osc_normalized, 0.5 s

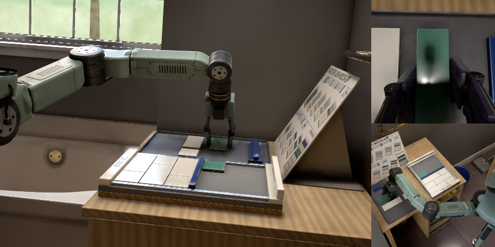R 852 266 30, 19 38 -91, 93 -35 4, 51. Base. Camera 378 -1171 360, 24 95 -19, 97 -23 7

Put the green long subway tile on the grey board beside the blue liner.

[-0.117, -0.377, 0.249, -0.018, 0.002, 0.000, 0.28, 0.000, 0.000, 0.000]
